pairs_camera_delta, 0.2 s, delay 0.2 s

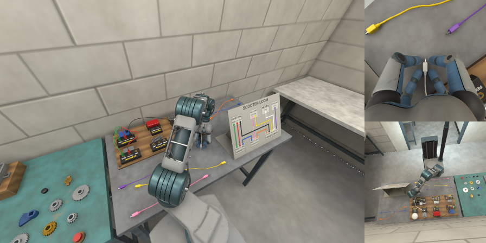R 121 144 851, -7 93 35, -58 -32 74, 32, tips 0 -25 157, 26 0 158, 0 25 158, -25 0 158. Base. Head -28 42. Camera 1555, 0 -74 -67

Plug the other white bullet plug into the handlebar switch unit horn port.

position x=+0 y=+2 z=+2 grip=-4 thumb thumb_x=+0 thumb_y=+3 thumb_z=+0 index index_x=-4 index_y=+0 index_z=+0 middle middle_x=+0 middle_y=-4 middle_z=+0 ring ring_x=+3 ring_y=+0 ring_z=+0
